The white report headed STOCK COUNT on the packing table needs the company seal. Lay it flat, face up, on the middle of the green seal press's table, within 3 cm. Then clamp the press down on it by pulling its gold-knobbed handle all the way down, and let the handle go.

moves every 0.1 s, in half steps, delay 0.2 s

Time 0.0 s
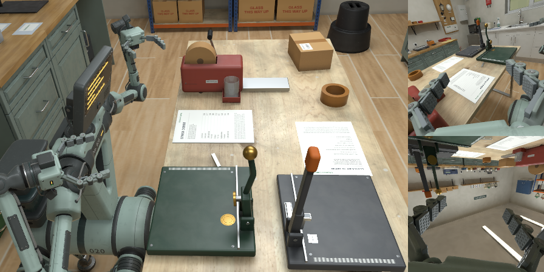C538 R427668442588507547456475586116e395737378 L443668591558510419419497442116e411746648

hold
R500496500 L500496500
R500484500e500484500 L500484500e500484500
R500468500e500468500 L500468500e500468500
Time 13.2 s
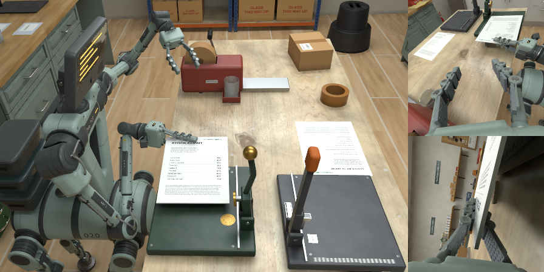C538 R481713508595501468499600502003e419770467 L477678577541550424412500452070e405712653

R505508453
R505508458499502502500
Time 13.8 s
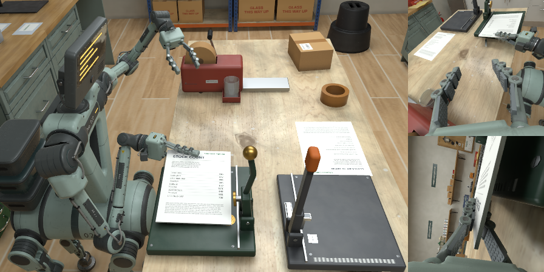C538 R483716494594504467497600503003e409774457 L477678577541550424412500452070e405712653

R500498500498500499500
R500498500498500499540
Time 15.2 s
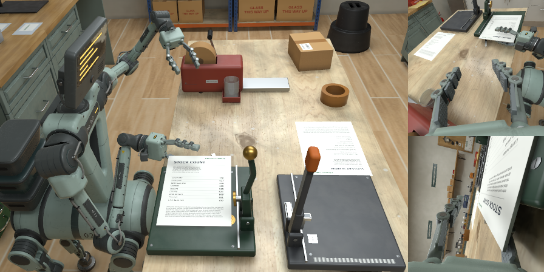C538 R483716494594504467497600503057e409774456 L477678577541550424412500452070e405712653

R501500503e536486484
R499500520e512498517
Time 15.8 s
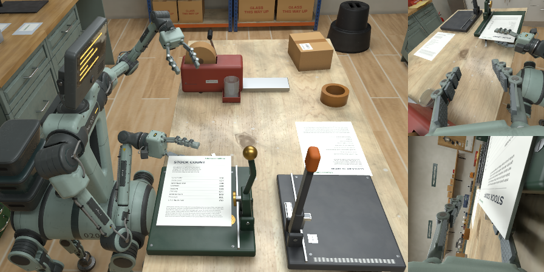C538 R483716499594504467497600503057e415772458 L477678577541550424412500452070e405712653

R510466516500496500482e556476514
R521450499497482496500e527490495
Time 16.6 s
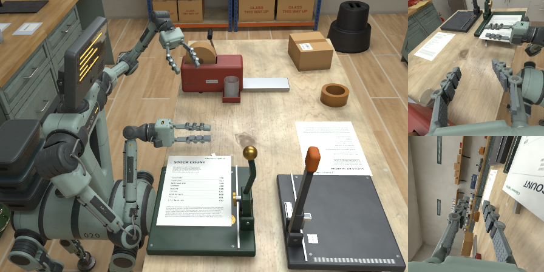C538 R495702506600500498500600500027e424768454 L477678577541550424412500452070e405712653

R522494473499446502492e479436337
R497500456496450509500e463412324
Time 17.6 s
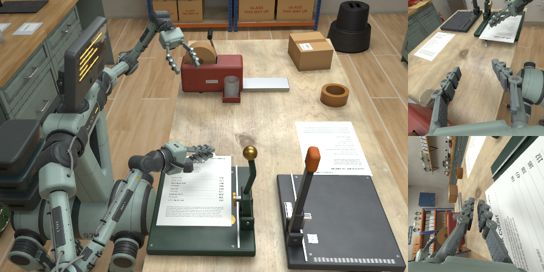C538 R494704482572540557467592477005e408716381 L477678577541550424412500452070e405712653

R478520445467508544495
R480518446468506542500
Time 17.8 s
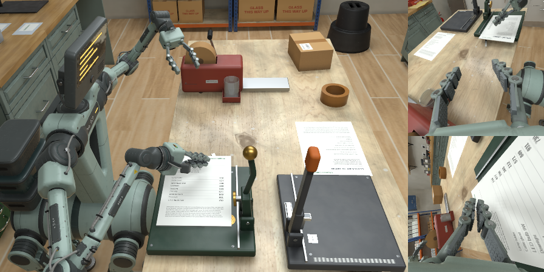C538 R490706474565557550452582468004e409710380 L477678577541550424412500452070e405712653

R481516447469506541500
R484514455474506536500
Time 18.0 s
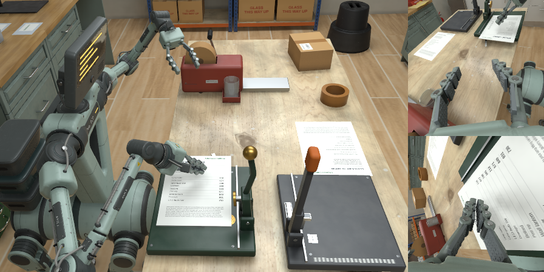C538 R488709468556573540439569460000e415707381 L477678577541550424412500452070e405712653

R488510465480506528500
R493506479488504516500
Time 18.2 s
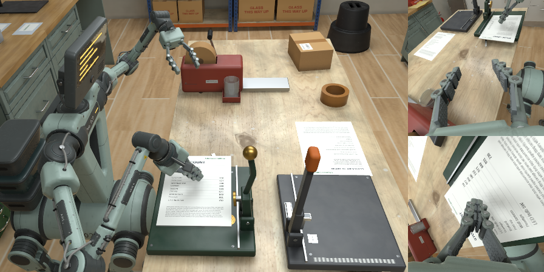C538 R486710463545584530429554455000e421705383 L477678577541550424412500452070e405712653

hold
hold
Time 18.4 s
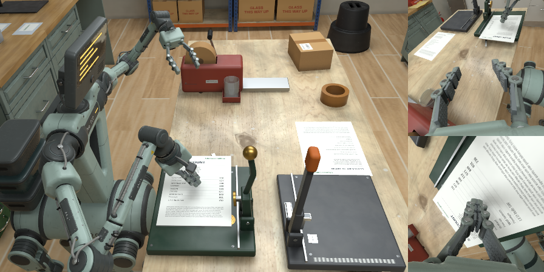C538 R484711459536591523423542452000e425704385 L477678577541550424412500452070e405712653

hold
R500514500
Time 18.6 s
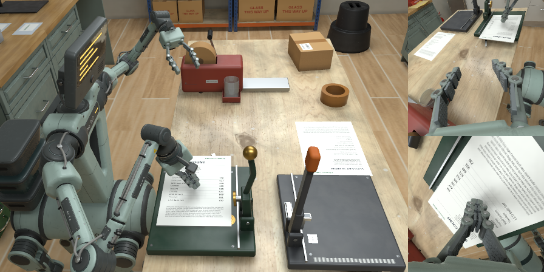C538 R484712458533592521422540452000e426703385 L477678577541550424412500452070e405712653

R500528500
R501526498
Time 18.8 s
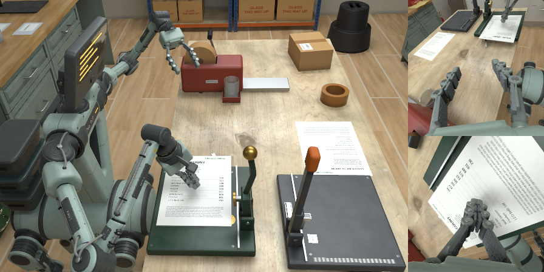C538 R484712458533592521422539452000e426703385 L477678577541550424412500452070e405712653

R502514496
R501506485
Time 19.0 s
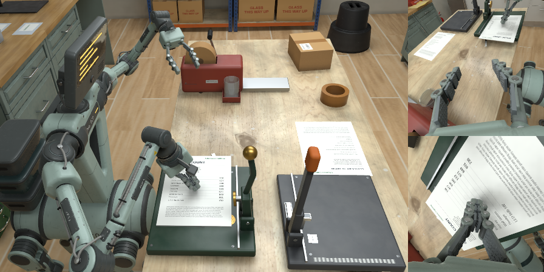C538 R484715458533592521422539452000e425704385 L477678577541550424412500452070e405712653

R502506468
R504506451499500502500
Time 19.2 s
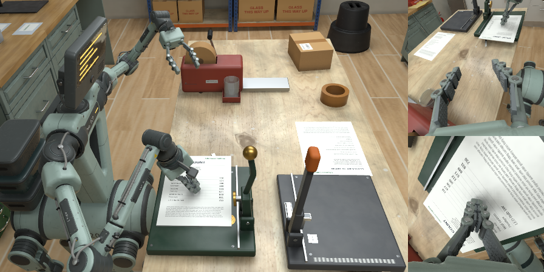C538 R484716458534592521422540452000e424705384 L477678577541550424412500452070e405712653

R505506440
R504506442
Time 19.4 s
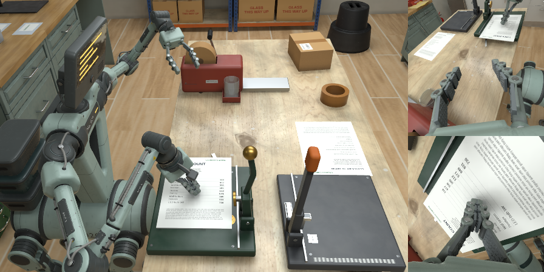C538 R484716455534592521422540452000e421704383 L477678577541550424412500452070e405712653

R503502453
R504482473498500499500
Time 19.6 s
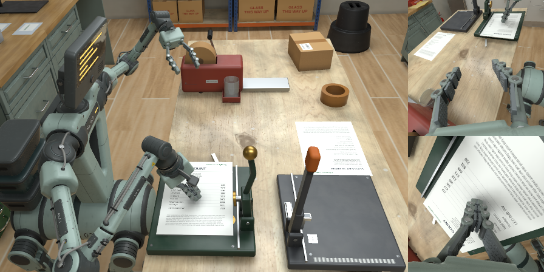C538 R485716448534592521422540452000e415703380 L477678577541550424412500452070e405712653

R505454489497498496500
R510426494494488490500
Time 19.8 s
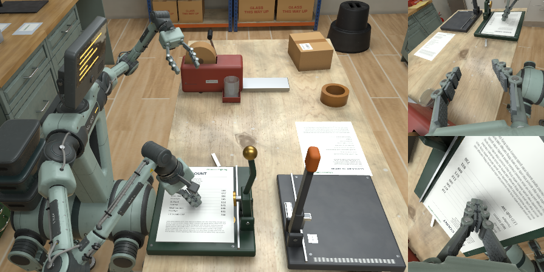C538 R485716443533592521422540452000e411702379 L477678577541550424412500452070e405712653

R515412487488480483510
R521410484485474477507e519464502
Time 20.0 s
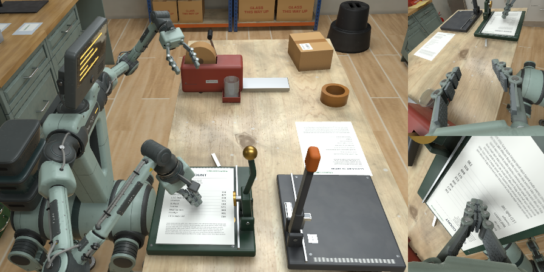C538 R486711442534592521423540451000e413701379 L477678577541550424412500452070e405712653

R525410481484470474508e514460503
R527408480482468473500e516468503
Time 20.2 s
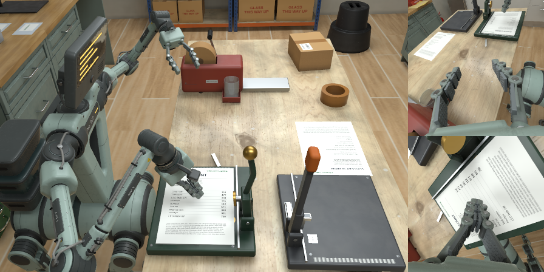C538 R487701440538590520429543443000e417699380 L477678577541550424412500452070e405712653

R529408481482466473500e514462503
R532408480483466476500e518462509
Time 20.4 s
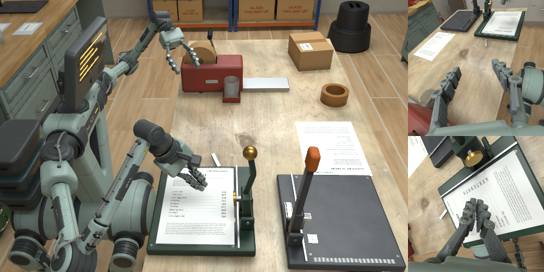C538 R490691438545587519441545433007e418694381 L477678577541550424412500452070e405712653

R536408480480466481504e523454511
R541412480477468487500e527436518
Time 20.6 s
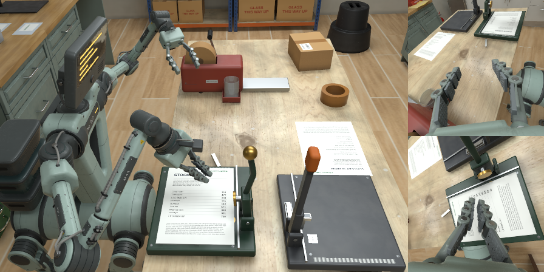C538 R493681436551584519455545423006e420690381 L477678577541550424412500452070e405712653

R544414479478468491500e527426522
R547414481476468495500e527414531
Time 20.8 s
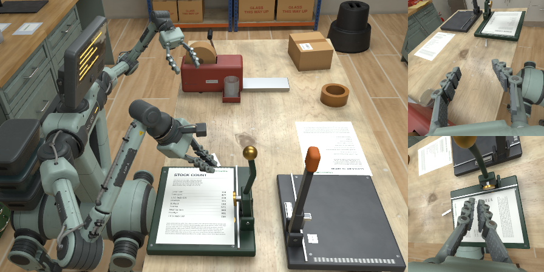C538 R497671434554582521469542415010e424685383 L477678577541550424412500452070e405712653

R552418481474470499504e526410537
R558428481476474499500e527416544
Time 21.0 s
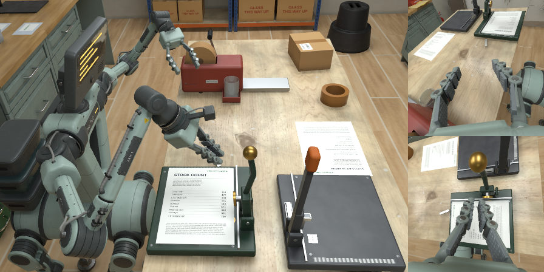C538 R502661431554582520481535408010e427677385 L477678577541550424412500452070e405712653

R565444485479478497500e532430549
R571480490486488497500e534464543
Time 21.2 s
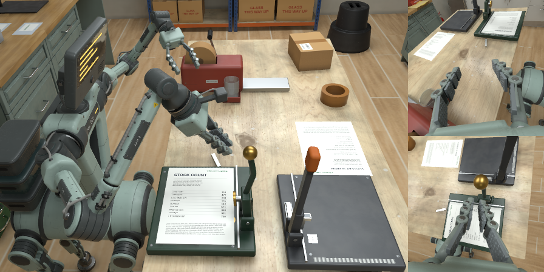C538 R507652429551584519493526404014e430666390 L477678577541550424412500452070e405712653

R576514499495496497500e533488532
R564540506e523512511
